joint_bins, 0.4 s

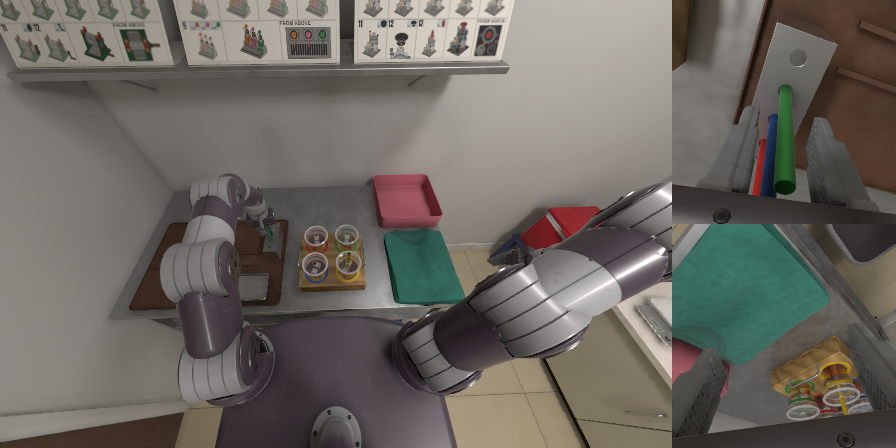R joints 66 24 21 100 23 50 -141, 262 -471 307, 19 31 -93, -85 53 1, 94. L joints 8 48 33 61 0 33 1, 549 259 165, 9 2 -100, -15 99 1, 38. Torso joints 902. Base. Camera 16 -4 929, 59 -2 -81, -4 -100 0

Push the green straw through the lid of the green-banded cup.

128 128 128 128 128 128 128 255 128 130 128 127 128 129 128 28 128 128 128 128
